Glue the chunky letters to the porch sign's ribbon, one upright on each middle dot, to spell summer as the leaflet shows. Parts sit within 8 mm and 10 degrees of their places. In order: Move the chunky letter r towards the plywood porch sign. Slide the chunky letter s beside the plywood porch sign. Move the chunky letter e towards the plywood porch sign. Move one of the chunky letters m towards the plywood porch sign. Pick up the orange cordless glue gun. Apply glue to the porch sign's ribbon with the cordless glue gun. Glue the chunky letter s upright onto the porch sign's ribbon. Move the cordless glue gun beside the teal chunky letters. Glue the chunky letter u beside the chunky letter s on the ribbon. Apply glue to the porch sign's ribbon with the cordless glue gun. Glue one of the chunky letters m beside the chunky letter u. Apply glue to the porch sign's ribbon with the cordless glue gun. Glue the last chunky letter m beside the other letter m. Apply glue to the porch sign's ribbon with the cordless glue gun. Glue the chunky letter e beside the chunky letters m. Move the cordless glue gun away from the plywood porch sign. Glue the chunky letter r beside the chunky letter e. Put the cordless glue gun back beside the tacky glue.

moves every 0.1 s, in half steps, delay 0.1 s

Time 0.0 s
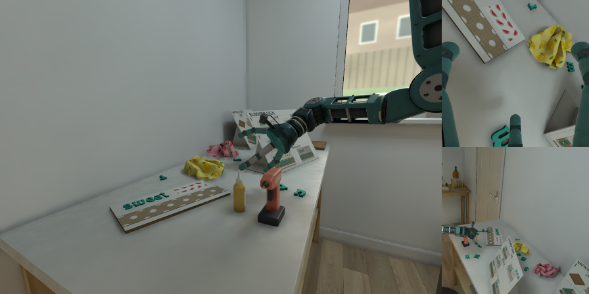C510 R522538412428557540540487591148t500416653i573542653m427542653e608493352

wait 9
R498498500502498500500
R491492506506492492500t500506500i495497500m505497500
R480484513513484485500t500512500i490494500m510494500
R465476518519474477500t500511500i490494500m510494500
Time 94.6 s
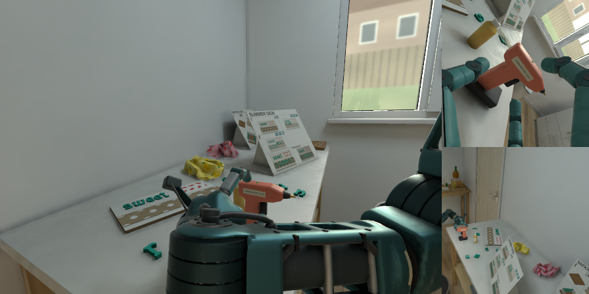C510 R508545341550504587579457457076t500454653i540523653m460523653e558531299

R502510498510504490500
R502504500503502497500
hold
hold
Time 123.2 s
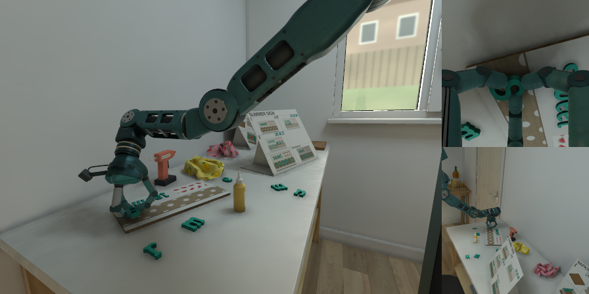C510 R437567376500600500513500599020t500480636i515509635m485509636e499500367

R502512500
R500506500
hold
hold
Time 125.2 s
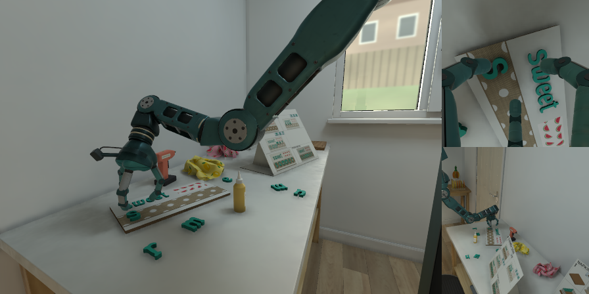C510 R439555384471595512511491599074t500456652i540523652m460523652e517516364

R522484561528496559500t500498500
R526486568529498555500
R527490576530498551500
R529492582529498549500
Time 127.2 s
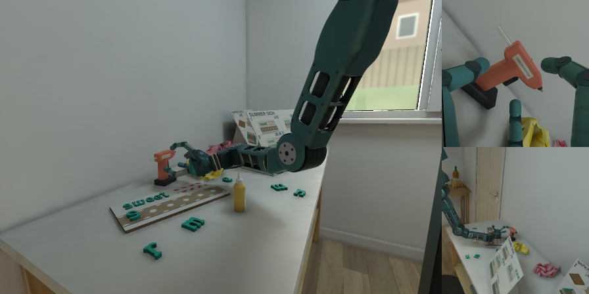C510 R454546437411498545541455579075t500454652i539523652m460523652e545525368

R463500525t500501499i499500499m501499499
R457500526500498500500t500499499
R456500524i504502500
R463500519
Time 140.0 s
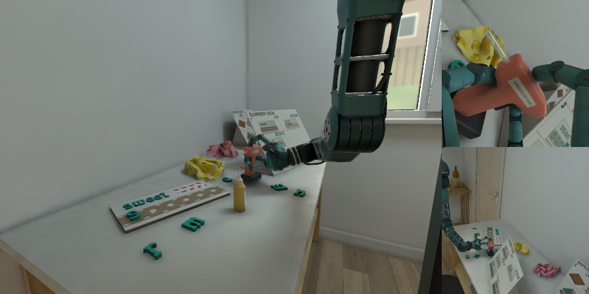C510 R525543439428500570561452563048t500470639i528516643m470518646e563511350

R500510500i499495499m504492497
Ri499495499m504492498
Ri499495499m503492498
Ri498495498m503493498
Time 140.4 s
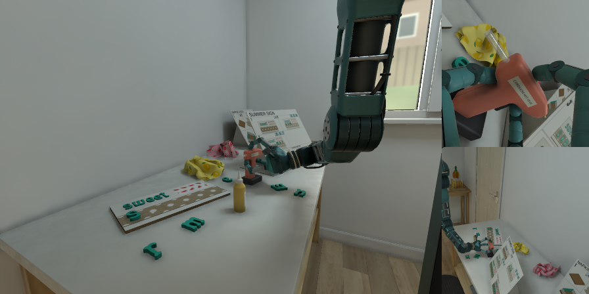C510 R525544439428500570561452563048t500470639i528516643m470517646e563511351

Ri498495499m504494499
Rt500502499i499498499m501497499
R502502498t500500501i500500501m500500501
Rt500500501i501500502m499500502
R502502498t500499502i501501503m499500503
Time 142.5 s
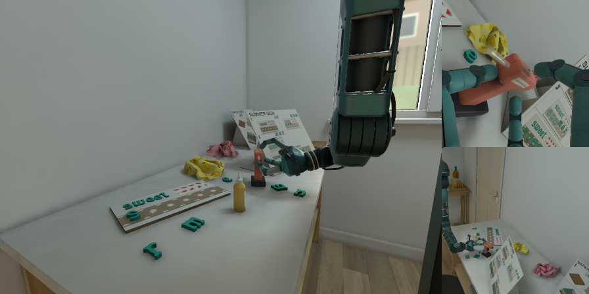C510 R535543429429502570561453563054t500465645i531518648m469518647e561511343

R495510487471514488500t500497501i502501500m498501500
R496514482462518486500t500503499i499499502m501499502
R499516478454524486500t500507495i498499502m502499502
R505516478448528489500t500500497i502501500m500500497
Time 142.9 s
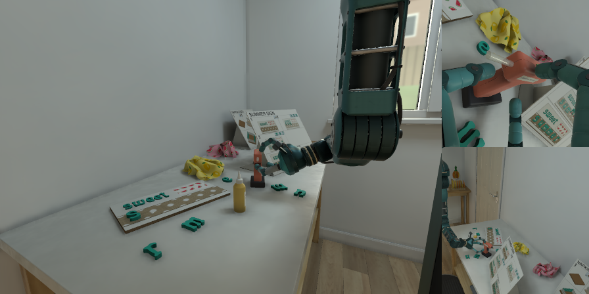C510 R535546426440527575566464566055t500466644i533519646m470517645e558511334

R512518479445532492500t500502494m500500494
R520522481443534494500t500501495i497498500m500500494
R527522482444536496500t500502495m502499494
R531518483445538500500m503498497
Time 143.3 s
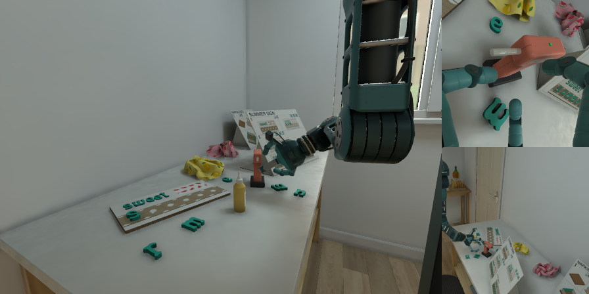C510 R539551422459559570580486558055t500468637i536521646m471516638e556511329

R536514478446542504500t500500499m502499499
R543514474448546508500
R545516471448548506500t500501500
R545518471448548504500t500501502i498499499m501499499
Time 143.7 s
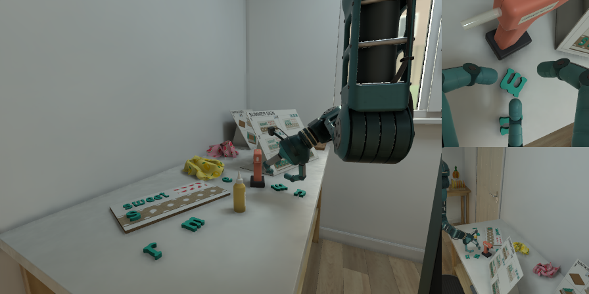C510 R547554417475579556593505535052t500467636i534520646m473515637e556510328

R542518476446544498500t500501503i494497498m504498498
R540522477443542494500t500501500i496498494m499500500
R536522478444540490500i497498493
R532524478448536489500i499499494m498501501
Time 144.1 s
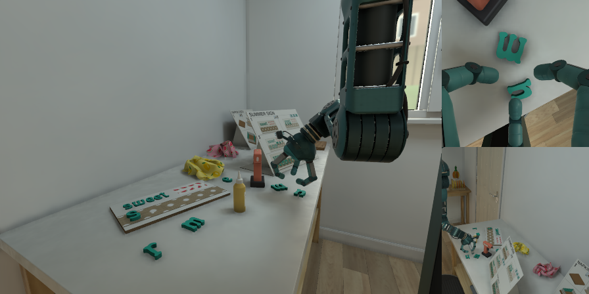C510 R557559410492597522600509496047t500469637i529517641m474515636e558511334

R525518484460528488500t500500499i498499496
R520514487471522490500t500500501i498499501m503498499
R511506493485512495500t500500499i499499499m500500501
R503502497t500499500i498499499m502499499
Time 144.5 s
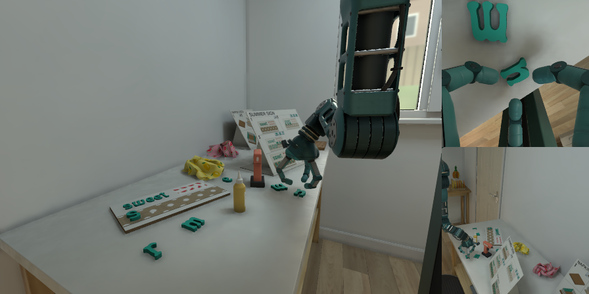C510 R561562407500600500598500479045t500469637i527516638m475515636e560511340

Rt500502499i496498497m504498498
R500500500500500500500t500499501i499500499m499500500
R500502500t500501500i501500500
R501514504
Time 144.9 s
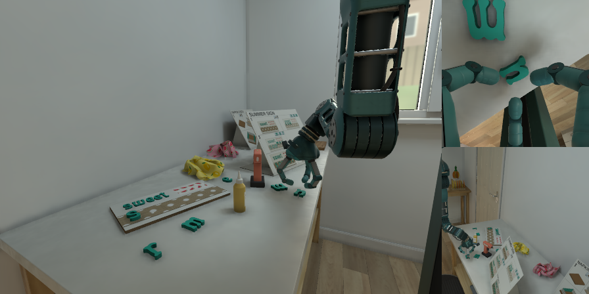C510 R561563406500600500598500479043t500469637i525515636m475514636e560511340

R501528506500498500500
R501532506
R500528502
R500522500
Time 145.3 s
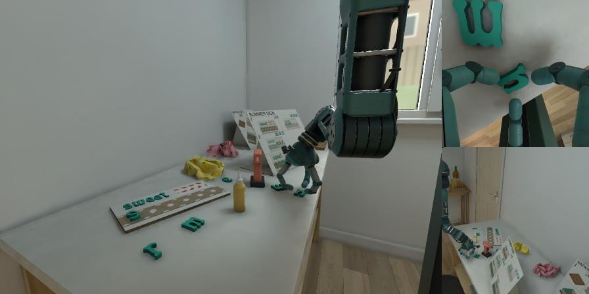C510 R562568407500600500598500480044t500470637i526515637m474515636e560511341

R500518498
R500510500
hold
Rt500499500
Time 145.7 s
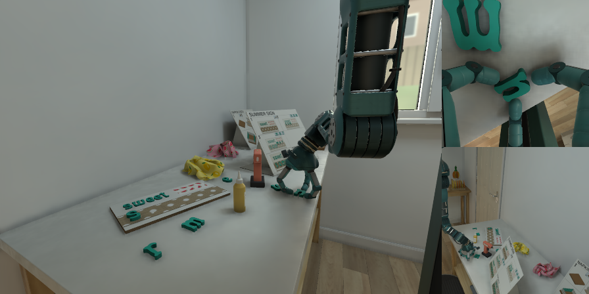C510 R562571407500600500598500480044t500469636i526515636m474515636e560511341

hold
Rt500503500i498499500m502499500
Rt500510500i493496500m507496500
Rt500513500i490494500m510494500
Rt500510500i490494500m510494500
Rt500497500i498499500m501500500
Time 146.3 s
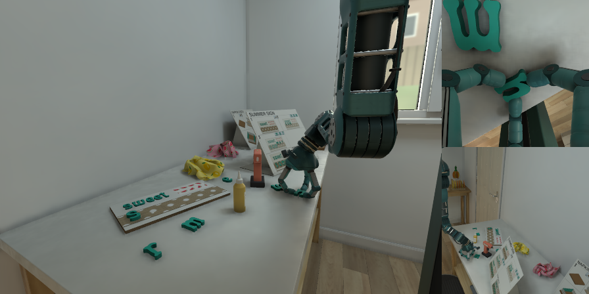C510 R562571407500600500598500480030t500477637i520512637m479512637e560511341

Rt500499497i499499497m503498497
Rt500502496i497498496m506497495
Ri498499497m504497496
Rt500505498i497498499m505496497
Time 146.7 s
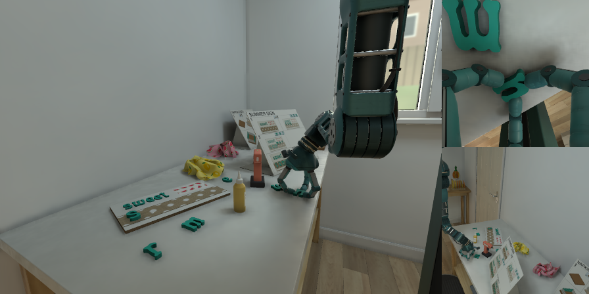C510 R562571407500600500598500480029t500476636i518510635m480511636e560511341

Rm505496497
Rm505496497
Rm505496498
Ri498498499m505495498
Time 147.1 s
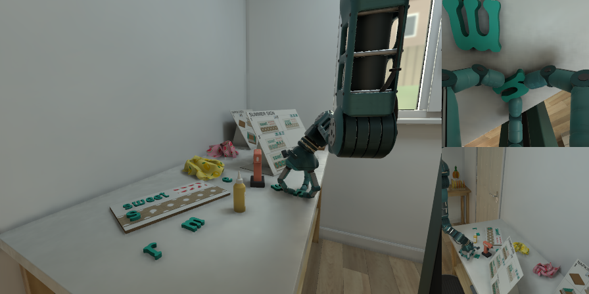C510 R562571407500600500598500480028t500476636i518510635m480512636e560511341

R500498500i498498499m505495497
R500488500i498498499m505495497
R498474498502498500500i498498499m505495497
R484462500505490503500i498497499m505495497
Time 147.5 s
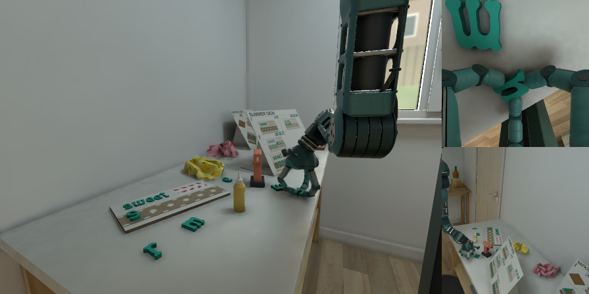C510 R561568407500600500598500481028t500476636i518510636m480512636e560511340

R465456500510478508500i498497499m505494497
R445452500520464514500i498497499m505494497
R428452500526454517500i498497499m505494497
R416450499531448518500i498497498m505494496
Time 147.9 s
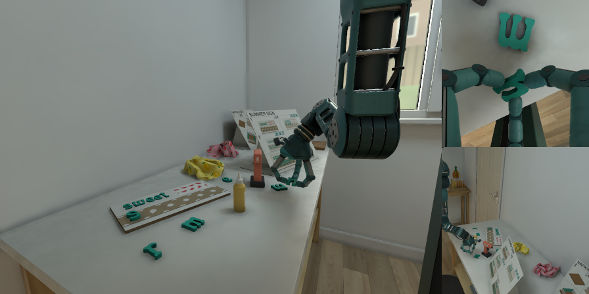C510 R551558408490599512599509505028t500476636i518510636m480511637e560511337

R412450499533444517500i499497498m505494496
R410450500534442515500i499497499m505494496
R408452502536442512500i499497499m505494496
R408456502537442508500i499497499m505494496
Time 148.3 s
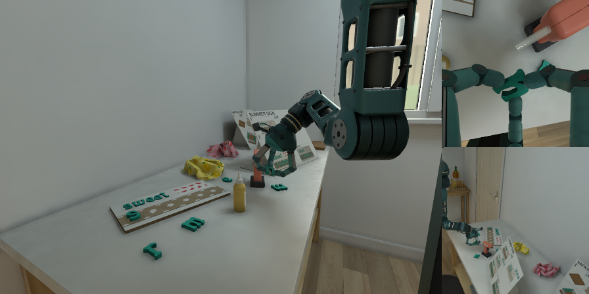C510 R534549408474593527590513542028t500476636i518510636m480511636e560511336

R408460502538442506500i499497499m505494496
R410468500539440501500i499497499m505494496
R411476498540440497500i499497499m505494496
R413484495541440491500i499497499m505494496
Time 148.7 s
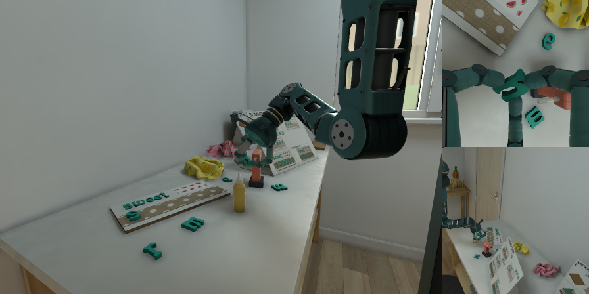C510 R512540409457582538559493580028t500476636i518510636m480511636e561511339

R416492492540440487500i500497499m505494496
R420500491542440484500i500497499m505494496
R426506490541440482500i500497499m505494496
R431512487540440479500i500497500m505494496
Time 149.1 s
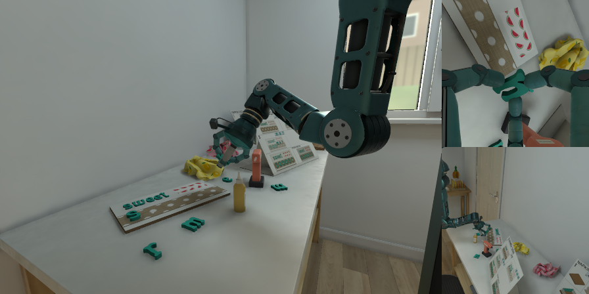C510 R494540407449575542518462591028t500476636i518510635m480511636e558511345

R437518484540440477500i500497500m505494496
R445524482539440475500i500497500m505494496
R449526481539440473500i500497499m505494496
R450528479538442471500i500497499m505494496
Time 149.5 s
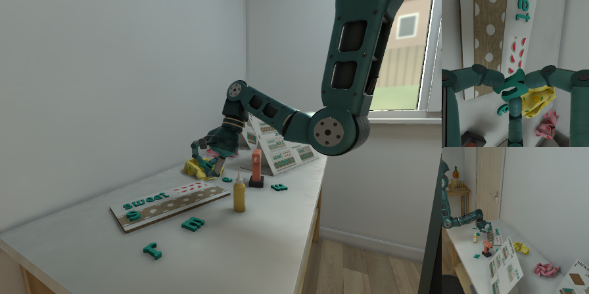C510 R482545403445573540471439573029t500476636i518510636m480511636e553511348

R452526478536442469500i500497499m505494496
R456526477533440466500i500497499m505494496
R458526479531440464500i500497499m505494496
R458526479528440463500i500497500m505494496
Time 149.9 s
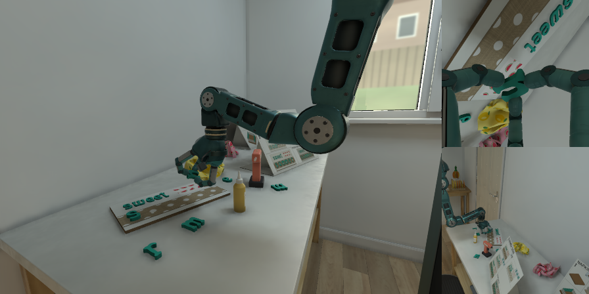C510 R472550398446577535431436535028t500476636i518510636m480511636e545510351

R460524476526440461500i500497500m505494496
R460520476524438460500i500497500m505494496
R462520478520438461500i500497499m505494496
R462518478515438460500i500496499m505494496
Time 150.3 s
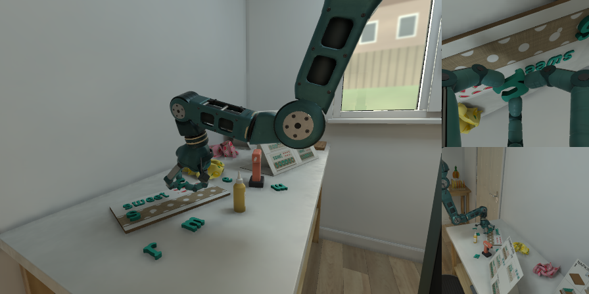C510 R464555394456586526410457489029t500476636i518510636m480511636e534507352

R464516475512438460500i500496499m505494496
R466514475508436461500i500497499m505494496
R466512475506436462500i500497499m505494496
R466512475502436463500i500497499m505494496
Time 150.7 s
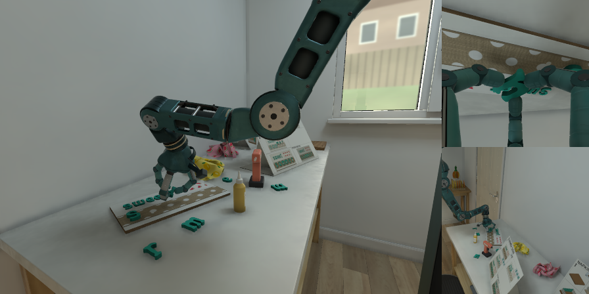C510 R458559389470594517415482451028t500476636i518510636m480511636e525503352

R468510476498434464500i500497499m505494496
R470510476494436466500i500497500m505494496
R472508478493442469500i500497500m505494496
R478506483493454477500i500497500m505494496
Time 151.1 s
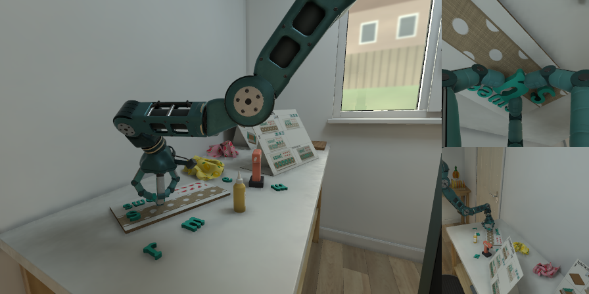C510 R451561383493600504448500414029t500476636i518510636m480511636e510494352

R485504487493466485500i500496499m505494496
R492504494494480493500i500496499m505494496
Ri500496499m505494496
R500500500500500500500i500496499m505494496
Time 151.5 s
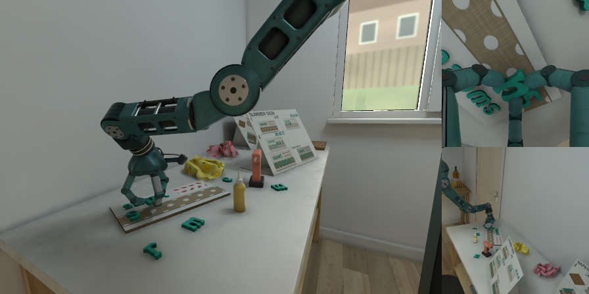C510 R449562381500600500464500407029t500476636i518510636m480511636e506491352

Ri500496499m505494496
Ri500496499m505494496
R500500500500500502500i500497499m505494496
R502506500499500506500i500497499m505494496
R502512502498502511500i500497499m505494496
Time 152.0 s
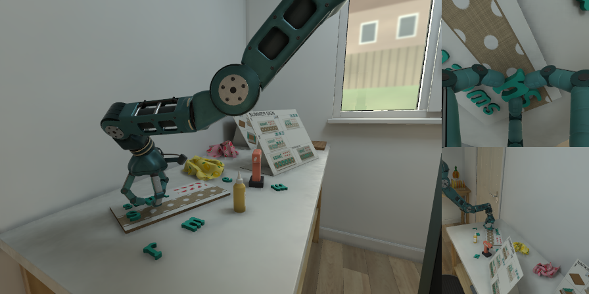C510 R449562381499600500463500407028t500476636i518510636m480511636e507492352

R502514502497502513500i500497499m505494496
R502514502499502515500i500497499m505494496
R502516500i500497500m505494496
R502516500i500497500m505494496
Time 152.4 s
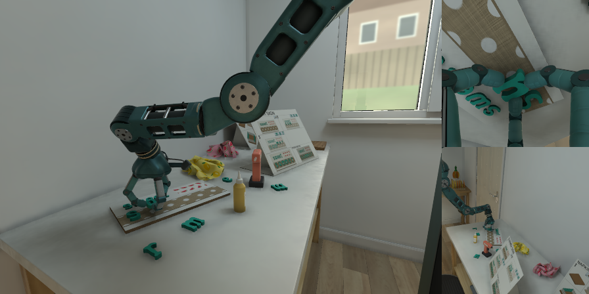C510 R450565381490600499462495408028t500476636i518510636m480511636e512496352

R498514498498500500500i500497500m505494496
R498510500i500496499m505494496
R500506500i500496499m505494496
Ri500496499m505494496
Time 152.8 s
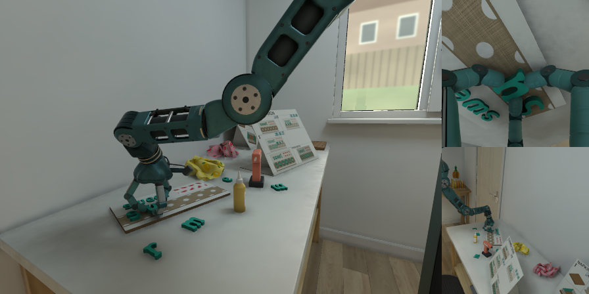C510 R449568381490599498462494408029t500476636i518510636m480511636e512495352

Ri500496499m505494496
Ri500497499m505494496
Rt500504498i500497499m504496497
R500498500t500501499i500499500m501498499
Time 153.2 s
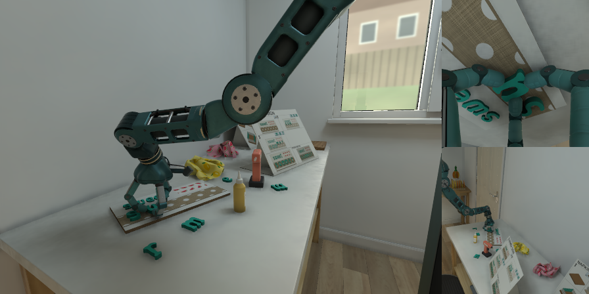C510 R449568381490599498462494408028t500476636i518510636m480511636e512495352

Rt500499500i501500500m499500500
R500496500t500498500i501501500m499501500
R500494500t500498500i502501500m498501500
R500490500t500497500i503502500m498501500
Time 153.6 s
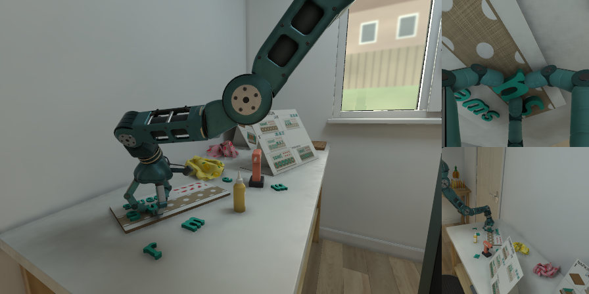C510 R449567381490599498462494408031t500475636i519511636m479512637e512496352

R500486500t500495500i506504500m495503500
R500478500t500491504i510506505m491505505
R500470502t500489510i514508512m488507511
R510466506503508505500t500485515i515508515m488507513
